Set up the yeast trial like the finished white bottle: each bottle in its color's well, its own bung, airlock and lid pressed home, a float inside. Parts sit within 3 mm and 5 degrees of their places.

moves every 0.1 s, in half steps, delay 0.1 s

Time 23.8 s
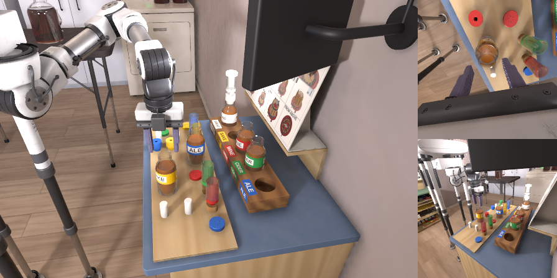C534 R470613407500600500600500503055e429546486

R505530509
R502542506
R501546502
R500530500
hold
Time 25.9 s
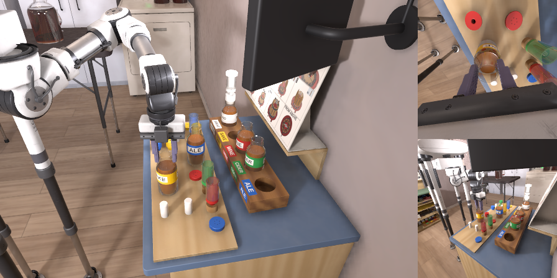C534 R470622408499600500600501503036e431550486

R503448501
R504422505
R510404512500502500500
R519402521500506500500
R527408531500508500500
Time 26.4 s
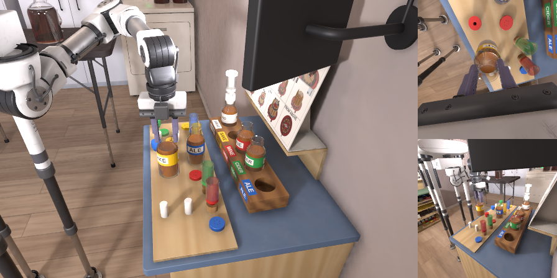C534 R473601411500600500600500501036e426543486

R537420543500508500500
R545430551499510498500
R554444558499512498500
R560458565500514500500
R564472570500514500500
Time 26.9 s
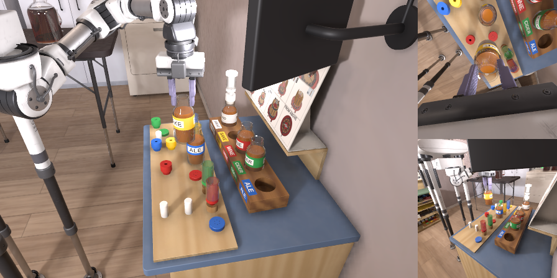C534 R485585423500600500600500492036e423541487

R567480571502514499500
R567488573502516499500
R567496573500516500500
R567504573500514500500
R567510573501514497500
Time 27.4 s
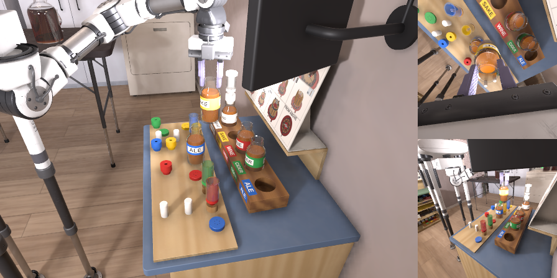C534 R505582446499600500597500477036e428546486

R566518569501516497500
R565528567500516500500
R562544562500514500500
R554558556502510499500
R542574546502508499500
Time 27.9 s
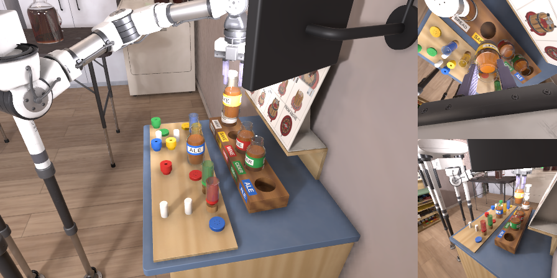C534 R521592464500600500593500464036e436553484

R531582530499508498500
R517574515499504498500
R508558506
R503530501
R500508500
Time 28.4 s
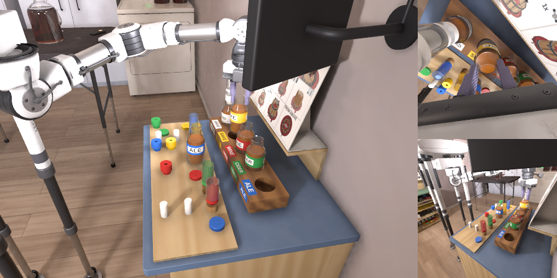C534 R526609468500600500592499461036e438561484

hold
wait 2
R496500499
R492504501
R492504502
R498504501
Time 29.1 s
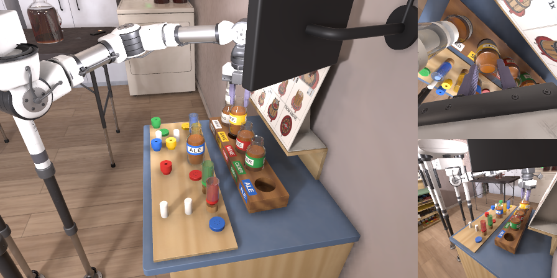C534 R524610468501600500592499461036e437562485

R499512498
R499522498
R500526500
R501526502
R500526500
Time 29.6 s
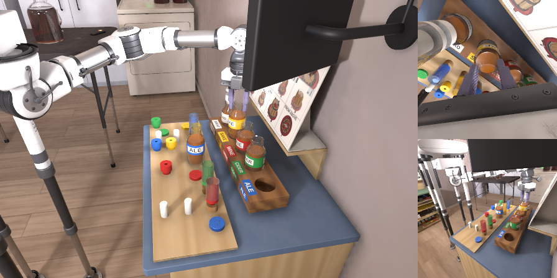C534 R524615468501600500592499461036e437565486

R500524500
R500518500
R498512501
hold
R500502500
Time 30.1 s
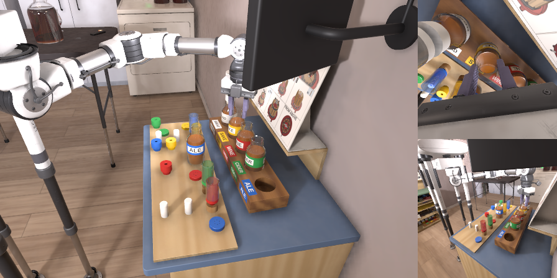C534 R524621468501600500592499461036e437567486

R500502500501500502500
hold
R500498500500500500500
hold
hold
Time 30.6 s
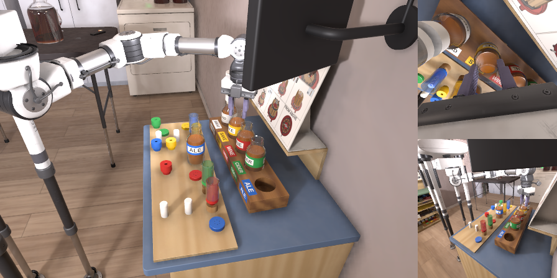C534 R524621468500600500592500461036e437567486

hold
R500500500500500500515
R498504501
R498504501501500502500
hold
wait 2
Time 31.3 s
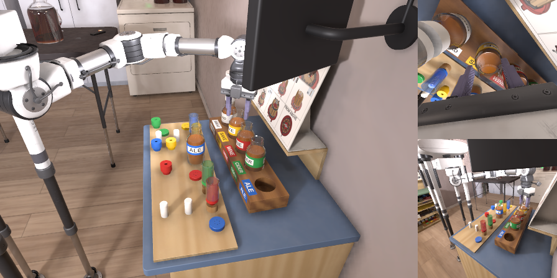C534 R524621468500600500592500461051e437567486

hold
hold
R500474500
R497450497501500497504
R483446486507502496500
R467456475513504494500
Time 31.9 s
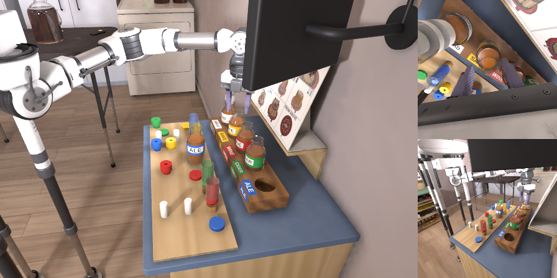C534 R523613467501600502592500460051e436563486

R452466463518504492500
R441474454524504490500
R436482451525504488500
R434486450525504488500
R434492450525504488500
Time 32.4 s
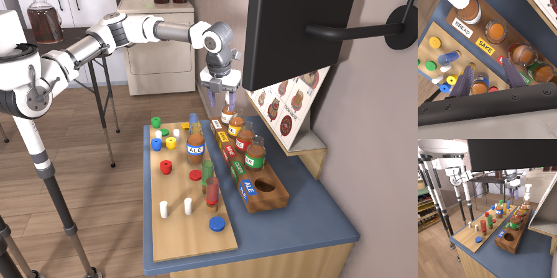C534 R507606455512596524590499457055e426552490

R436496449525504488500
R439504452525504488500e496474493
R444512455522504489500
R461524468515502493500
R477530482510502497500
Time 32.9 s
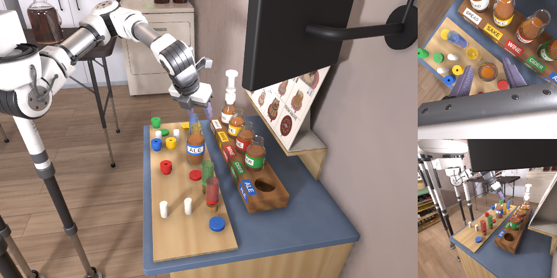C534 R492608443523588542588499453055e424546489

R489522493
hold
hold
hold
R501514504
R502530508
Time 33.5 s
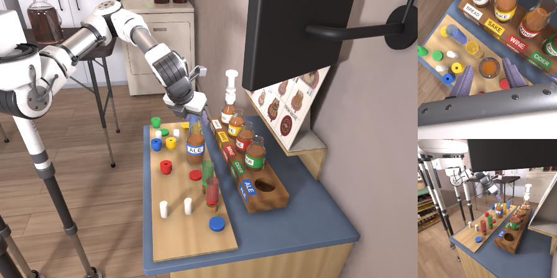C534 R490611442524587544588500453055e425547488

R502544506
R501546502
R500530500
hold
hold
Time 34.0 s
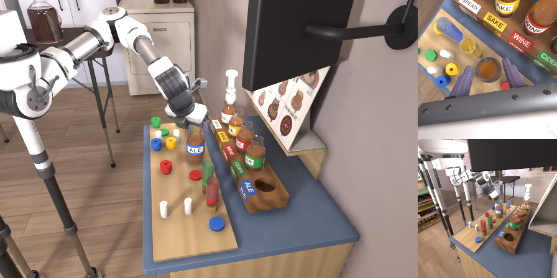C534 R491621443523587544588500453055e427551489

R500498500500500500477
hold
hold
hold
hold
hold
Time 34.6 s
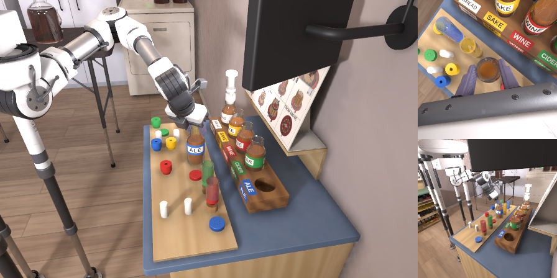C534 R490621443523587544588500453037e427551489

hold
hold
R502500499500500500494
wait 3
R504474499499502498500
R509448495499506498500
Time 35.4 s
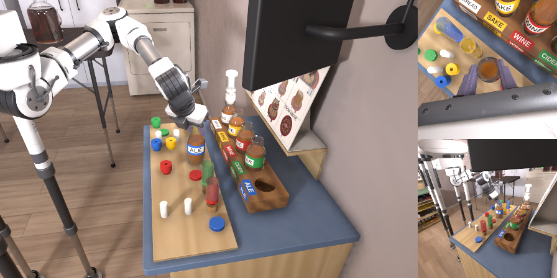C534 R491620443523587544588501453037e426550488

R523434486499514498500
R540436475502526499500e509480489
R553452469502534499500
R559470467500536500500
R559482467500536500500
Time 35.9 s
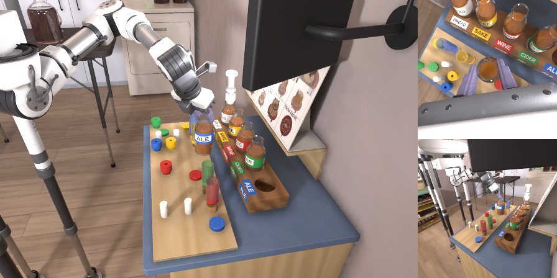C534 R501606437532587538576500435037e429545486

R557488463499536498500
R552490460499538498500
R546492458502538499500
R538492454502536499500
R532492450500536500500
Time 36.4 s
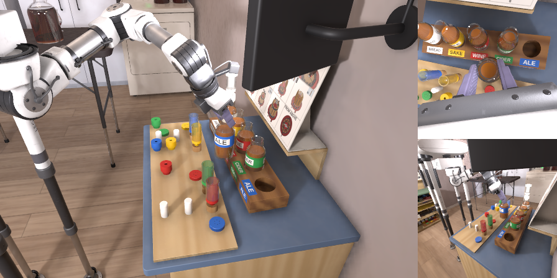C534 R515603427544586525549500413037e435547482

R527490445500538500500
R520490443500538500500
R512490439500536500500
R507492435500536500500
R502494432500536500500e525516486
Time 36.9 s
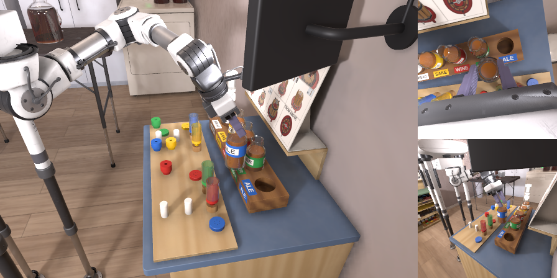C534 R521601411549587508516500401037e441549479

R499496431499536498500e523516486
R500504433499536498500
R499512437500534500500
R499526452500526500500
R499536471500516500500
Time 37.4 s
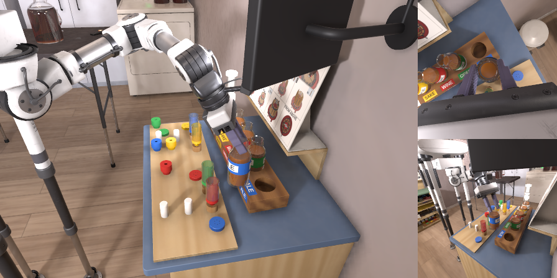C534 R521603393550586491483500401037e447554475

R498524488500508500500
R499506498
hold
hold
R519498513
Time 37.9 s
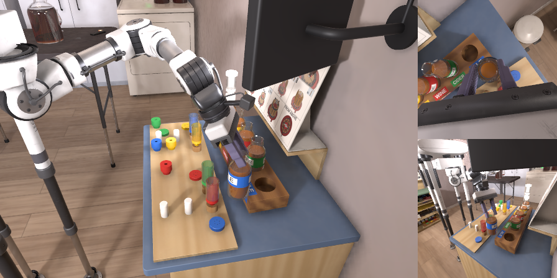C534 R522608391549586489478500402037e448556475

R539498523
R549498529
R550498530
R550498532
R550498530
